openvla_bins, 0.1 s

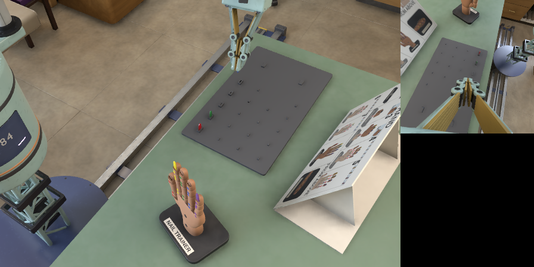R 109 -207 1224, -10 85 52, -91 -29 29, 1. Base. Camera 968, -5 -63 -78

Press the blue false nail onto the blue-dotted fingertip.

124 134 111 128 123 121 0 128 128 128
